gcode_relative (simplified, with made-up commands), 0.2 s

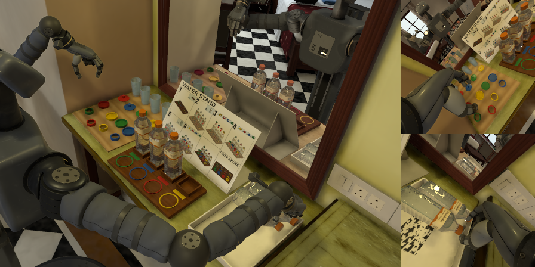R 607 -551 86, 0 0 -100, 100 -3 0, 24, tips 15 20 124, 15 74 126, 6 43 74, -10 40 66, -21 39 60. L 447 318 278, 0 0 -100, -90 43 0, 53, tips 15 -13 124, 24 -80 125, 6 -81 125, -10 -40 66, -22 -39 60. Base. Camera -126 -820 966, 59 53 -62, 71 -70 7

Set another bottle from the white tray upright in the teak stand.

T1 G91 G1 X0.7 Y0.7 Z-9.4 A0.0 B0.0 C0.0 S24.3
T2 G91 G1 X0.0 Y0.0 Z0.0 A0.0 B0.0 C0.0 S52.4
